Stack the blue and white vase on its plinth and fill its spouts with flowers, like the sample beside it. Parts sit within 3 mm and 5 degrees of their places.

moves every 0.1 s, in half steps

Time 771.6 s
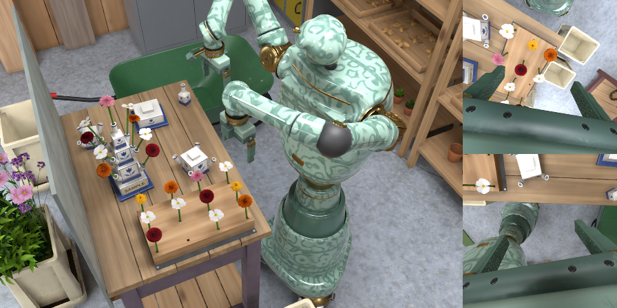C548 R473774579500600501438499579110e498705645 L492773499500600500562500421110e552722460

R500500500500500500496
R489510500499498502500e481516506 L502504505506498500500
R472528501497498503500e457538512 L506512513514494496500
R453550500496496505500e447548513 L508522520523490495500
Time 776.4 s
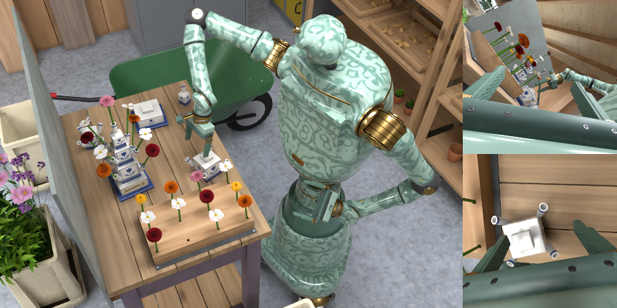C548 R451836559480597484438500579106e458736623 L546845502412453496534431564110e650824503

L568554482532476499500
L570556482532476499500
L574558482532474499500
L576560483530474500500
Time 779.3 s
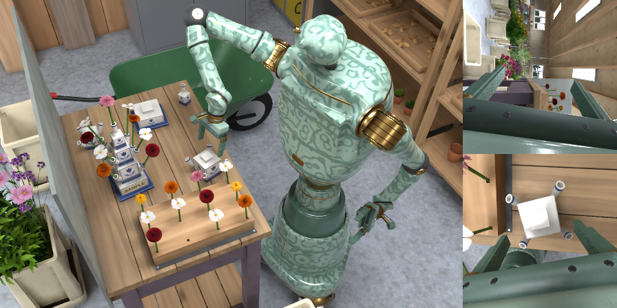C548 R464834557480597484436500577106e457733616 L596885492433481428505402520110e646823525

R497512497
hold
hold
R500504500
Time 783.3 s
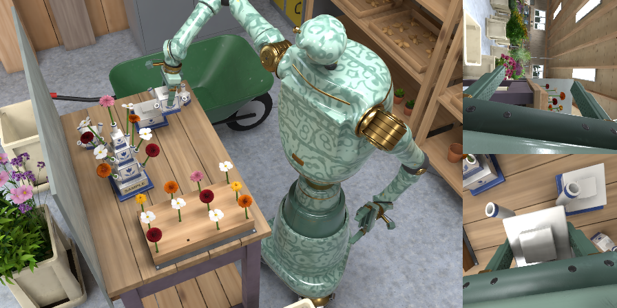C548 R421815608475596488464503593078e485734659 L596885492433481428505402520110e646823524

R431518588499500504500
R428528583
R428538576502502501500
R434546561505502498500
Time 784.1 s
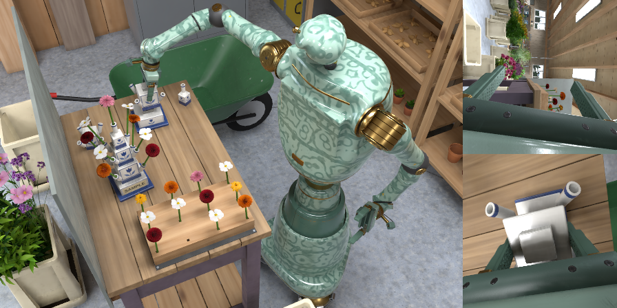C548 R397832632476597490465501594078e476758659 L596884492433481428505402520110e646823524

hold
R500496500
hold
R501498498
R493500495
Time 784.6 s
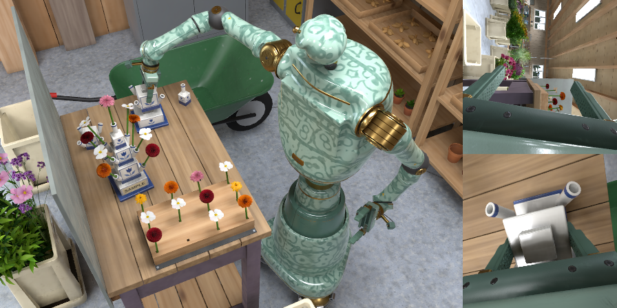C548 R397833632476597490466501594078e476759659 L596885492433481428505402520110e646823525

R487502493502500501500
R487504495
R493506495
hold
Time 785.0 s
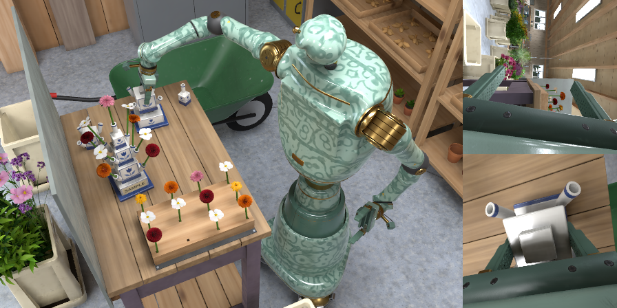C548 R394835630476597491465500594078e475765657 L596885492433481428505402520110e646823524

hold
hold
R500498500
hold
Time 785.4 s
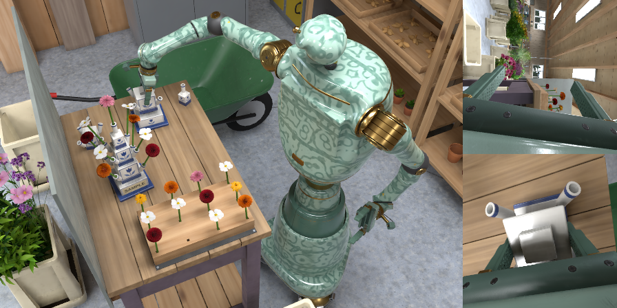C548 R394835630476597491466500594078e475765657 L596885492433481428505402520110e646823525

R500502500
R503504499
R503508499
R502508501
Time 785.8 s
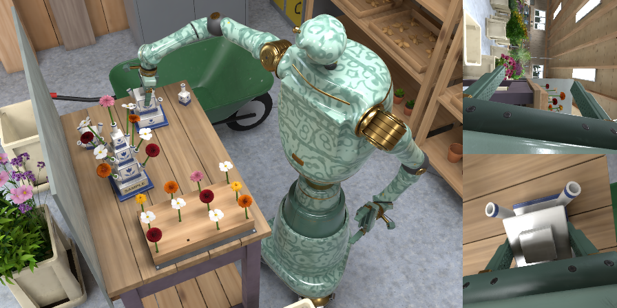C548 R394837630476597491466500594078e474766657 L596885492433481428505402520110e646823524

R500508500
R500508500
R501508498
R502506501
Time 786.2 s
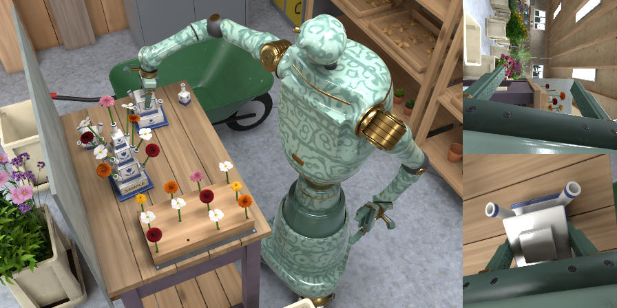C548 R394839630476597491466500594078e474767657 L596885492433481428505402520110e646823525

R503504499500500500500
R500498500
hold
hold
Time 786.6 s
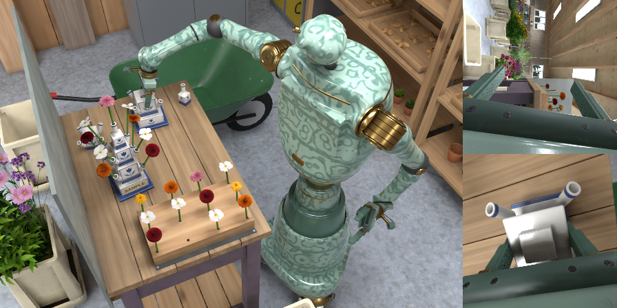C548 R394839630476597492465499594078e474767657 L596885492433481428505402520110e646823524

hold
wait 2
R502496501500500500520
R502500501
hold
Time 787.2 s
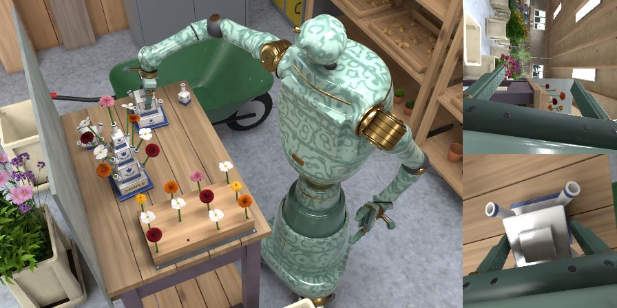C548 R394839631476597492466499594098e474767657 L596885492433481428505402520110e646823524

R501500498
hold
R504482501
R511458504
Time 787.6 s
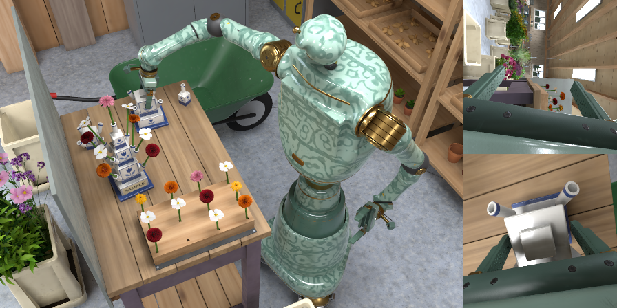C548 R395837631476597492466499594098e474766657 L596885492433481428505402520110e646823524

R515438505
R517428506499504502488
R506440506498510506500
R490462509497518509500
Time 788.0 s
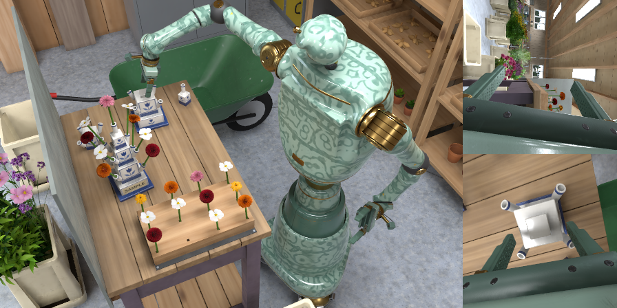C548 R397824632472596492470499596086e478753659 L596885492433481428506402520110e646823525

R474484512496520511500
R468496512493518513500
R476502506494512511500
R490500503
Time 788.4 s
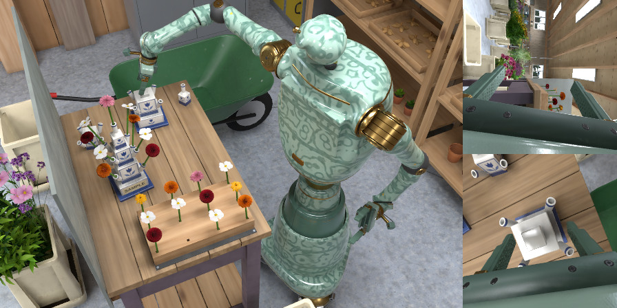C548 R392823634464593493482501598086e478753659 L596885492433481428505402520110e646823525

hold
R500498500
hold
B500497505
B501488519
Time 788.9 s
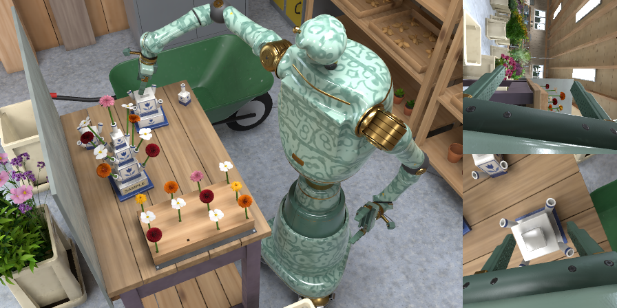C548 R391823634464593493481501598086e477753659 L597885492433481428505402520110e646823525

B503477537
B505468551
B506463559
B506462561
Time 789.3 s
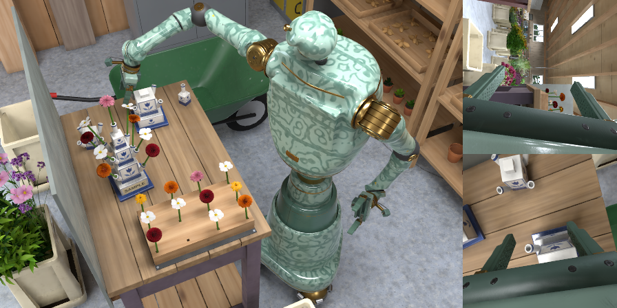C548 R376823620465593488470501595086e456753654 L596885502442481421503402521110e641823543

B505466554
B504475541
B502485524
hold
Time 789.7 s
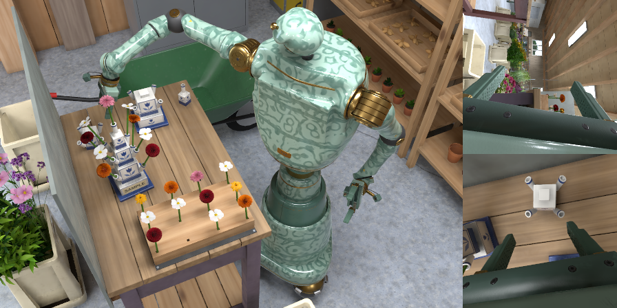C548 R360823600467593484457501590086e436753646 L595884515454481413500402521110e634823560

hold
hold
hold
hold
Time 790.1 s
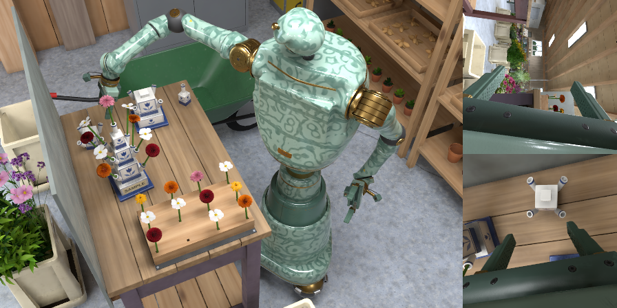C548 R360823599467593483456501590086e437753646 L595885515454481413500402521110e634823560

hold
hold
R486512497495504502500
R470528494492510504500
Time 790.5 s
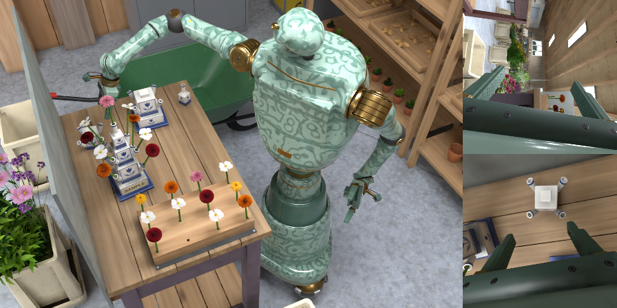C548 R359824598466593483457502590086e436754645 L595885515454481413500402521110e634823560

R458540493494518504500
R454542492500526506500
R460540494502528507500
R467536497504524506500
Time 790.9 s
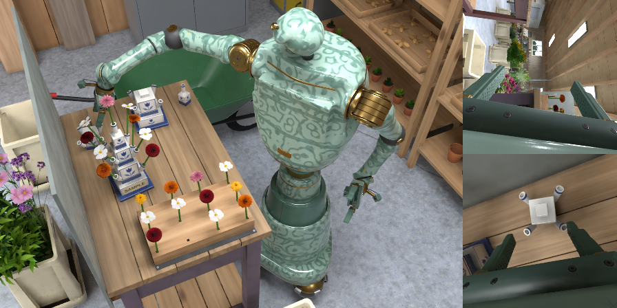C548 R351831597462591486470502595086e433770641 L595885515454481413500402521110e634823560

R477532498503516503500
R484530497
R492518499
hold
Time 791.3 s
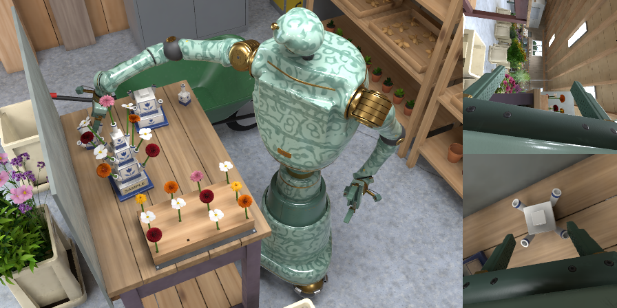C548 R346838596459591491479500598086e432778636 L595885515454481413500402521110e634823560

hold
hold
hold
R490522499502498501500
R477546498
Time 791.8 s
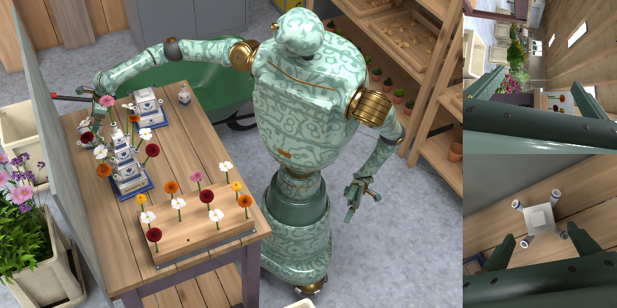C548 R346840596459591491478500598086e432779635 L595885515454481413500402521110e634823560

R469566497
R468568495
R475558493
R484538497
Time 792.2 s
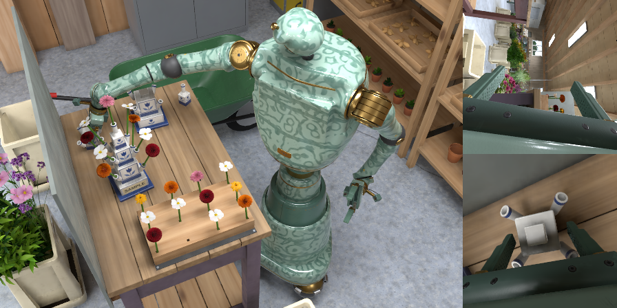C548 R340853595459591491477500597086e430789622 L595885515454481413500402521110e634823560

R492518499
hold
hold
R500500500500500500460
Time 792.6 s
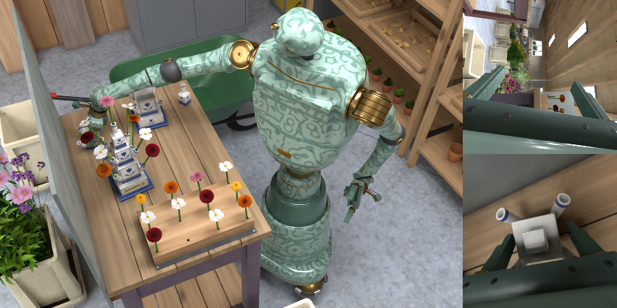C548 R338855595459591491478499597086e430790618 L595885515454481413500402521110e634823560

R500500500500500500460
R501498498500500500460
R500498500500500500490
R500498500500500500490
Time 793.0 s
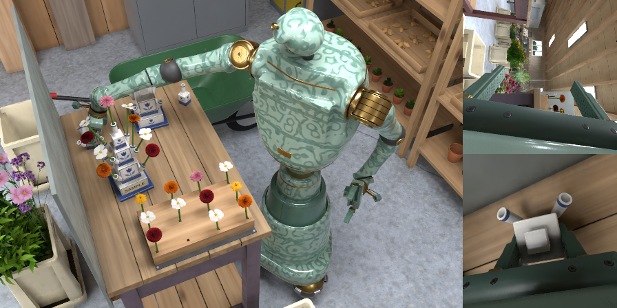C548 R338855595459591491478499597058e430790618 L595885515454481413500402521110e634823560

R500498500500500500490
hold
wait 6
R502496501
hold
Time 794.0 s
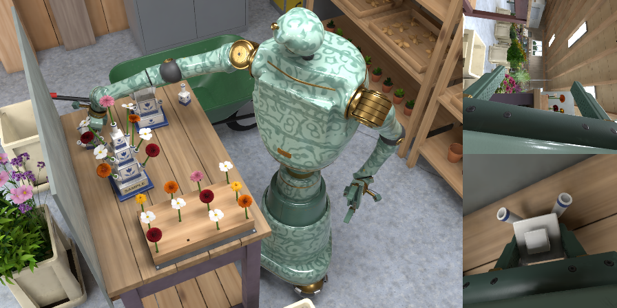C548 R338855595459591491478499597058e430790618 L595885515454481413500402521110e634823560

hold
hold
R501476498
R501452498
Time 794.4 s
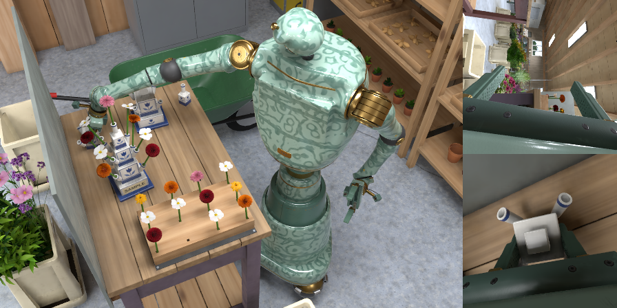C548 R338854595459591491477499597058e430790619 L595885515454481413500402521110e634823560

R501426496500496500500
R503406491497490501500
R504396482497488501500
R507396475496486501500
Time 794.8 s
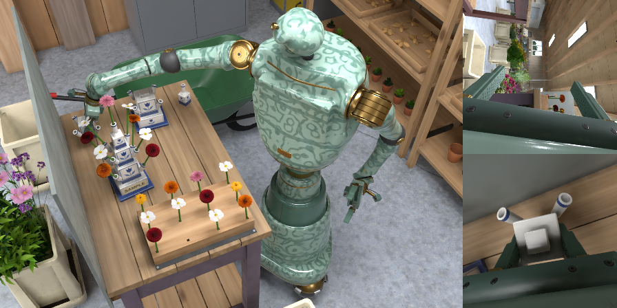C548 R339836593459590488473500596058e429783626 L595884515454481413500402521110e634823560

R509396469496486501500
R510396467495486502500
R512398466494486504500
R514402467496486505500
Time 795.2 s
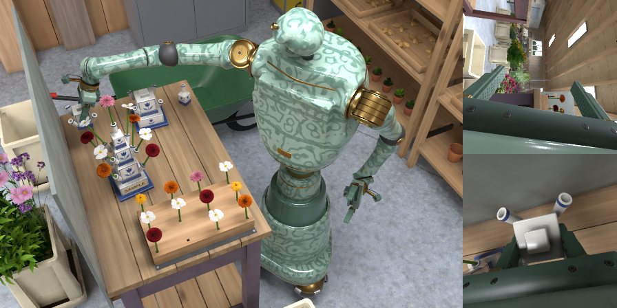C548 R341815587459589481463503593058e428777628 L595885515454481413500402521110e634823560

R513420471497488503500
R510440478497492503500
R506468489
hold
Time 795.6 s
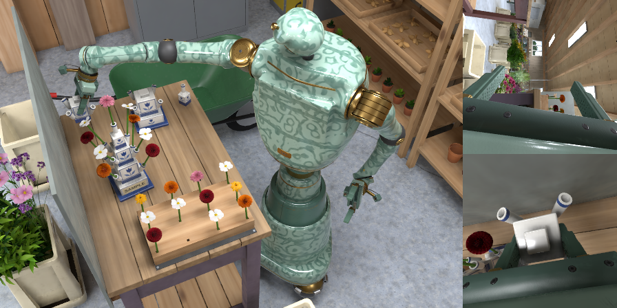C548 R343803582458588477457503590058e427774627 L595885515454481413500402521110e634823560

R500496500
hold
hold
hold
hold
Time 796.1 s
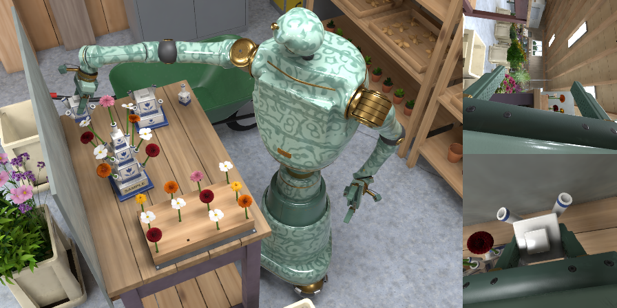C548 R343802582458588477457503590058e427774627 L595885515454481413500402521110e634823560

B498502498
B492507492
B484513483
B475520473
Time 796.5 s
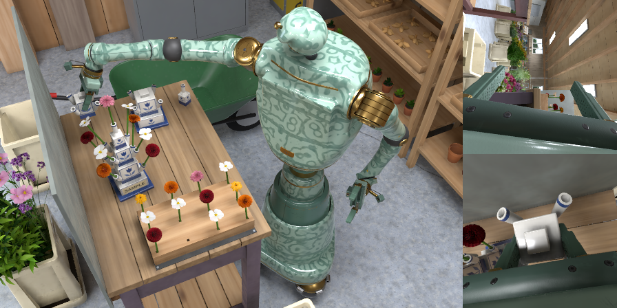C548 R346803587458588478460503591058e433774630 L597884515452482414500402521110e638823559

B468527466
B464531462
B462533459
B462533459
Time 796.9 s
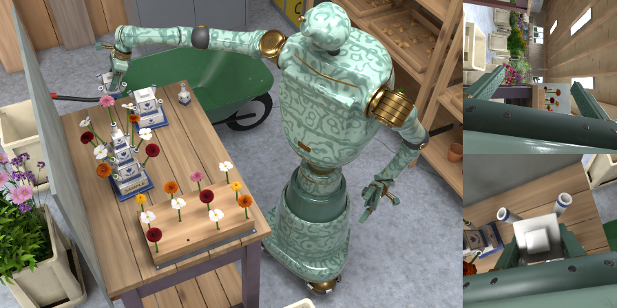C548 R371802618455588483471503596058e458774647 L611885514442481421503402521110e655823554

B464531462
B468527465
B474522472
B481515480
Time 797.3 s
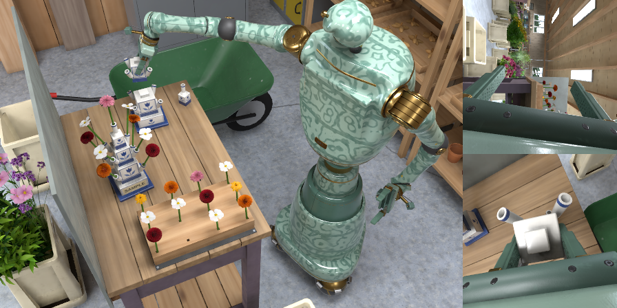C548 R393802638454588488480504598058e484774661 L622885513435481427505402520110e669823547

B490508490
R496502499
hold
hold
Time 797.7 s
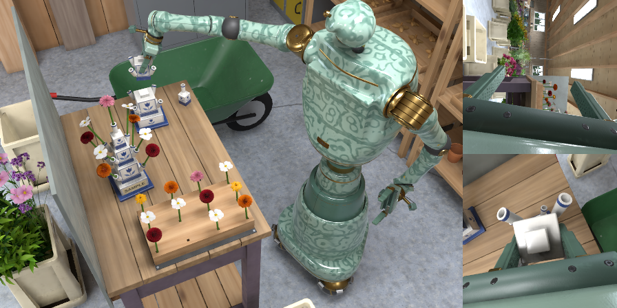C548 R395803640454588488481503598058e488774663 L622885513434481427505402520110e672823546

hold
R505496498500498500500
R510506482503492499500
R518516466503484497500
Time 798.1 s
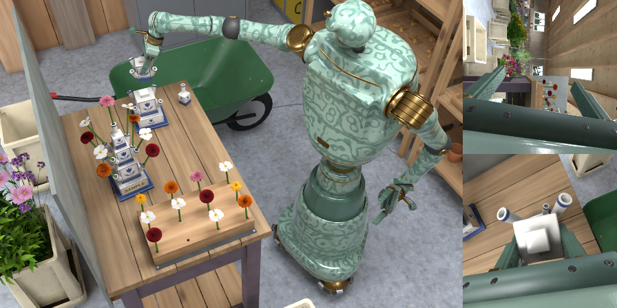C548 R396803639455588488479503598058e488774663 L623885513434481427505402520110e672823546

R521524465504478495500
R516530472505478493500
R505536480504486495500
R493536489
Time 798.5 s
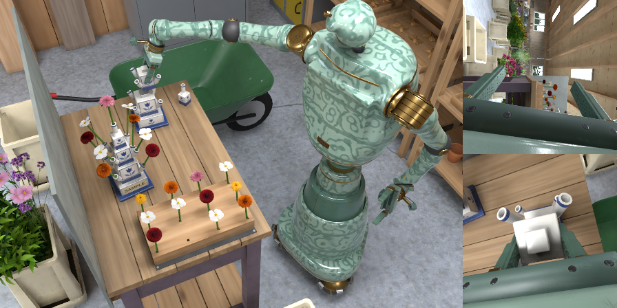C548 R399810633460590484466501594058e488776661 L623885513434481427505402520110e672823546

R493524495
hold
hold
hold
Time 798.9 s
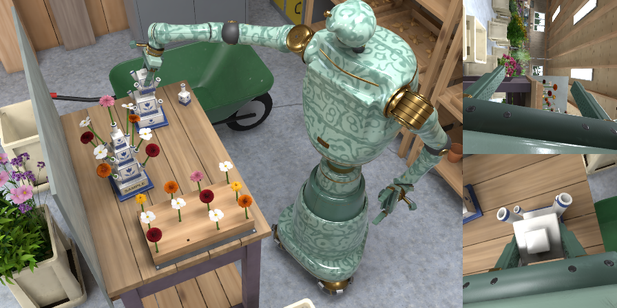C548 R398813632460590485466501594058e488778660 L623885513434481427505402520110e672823546

R489500496502498501500
R478504490504498501500
R479508488
R488508492
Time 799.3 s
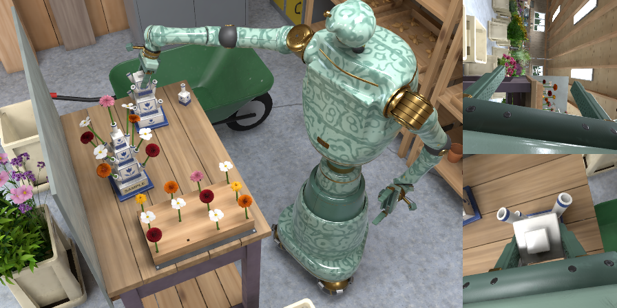C548 R394815630460591486465499594058e485779655 L622885512434481427505402520110e672823546

R497504497502500501500
hold
hold
hold
R500502500
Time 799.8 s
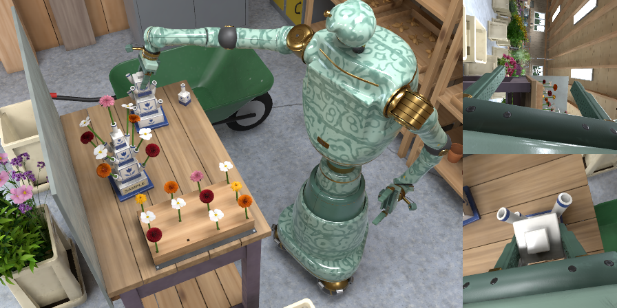C548 R394815630460591486465499594058e485779654 L623885513434481427505402520110e672823546

R502506501
R502510501
R500508500
R502510501
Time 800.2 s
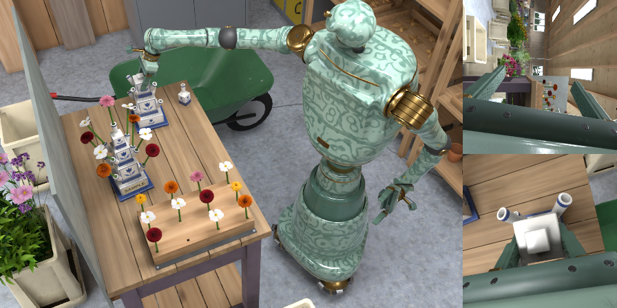C548 R394817630460591486465499594058e485780654 L623885513434481427505402520110e672823546

R502510501
R502510501
R502506501
R502504501
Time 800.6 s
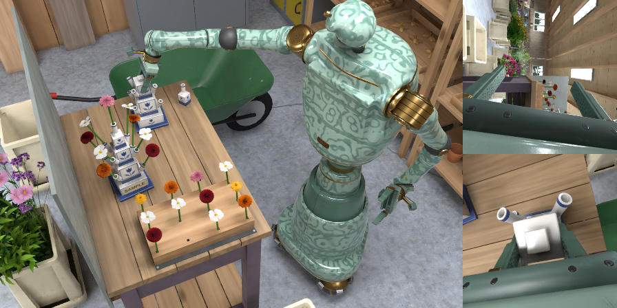C548 R394819630460590486465499594058e485781655 L623885513434481427505402520110e672823546

hold
R500498500
hold
hold
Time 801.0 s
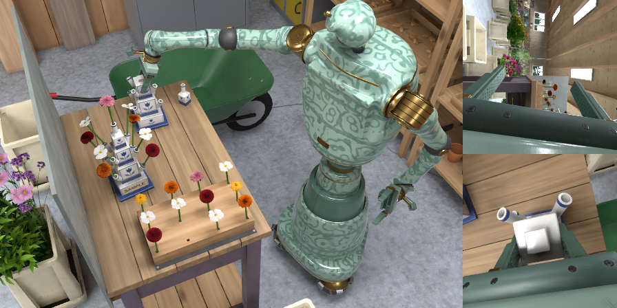C548 R394819630460591486465499594058e485781654 L623885513434481427505402520110e672823546

hold
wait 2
R500500500500500500520
hold
hold
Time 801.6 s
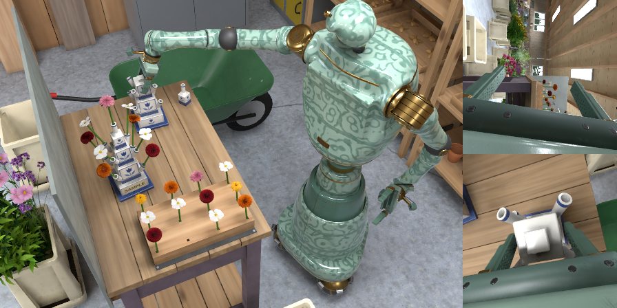C548 R394819630460591486465499594078e485781654 L623885513434481427505402520110e672823546

hold
R502496501
R509478503
R519456507
R526442509500502500500
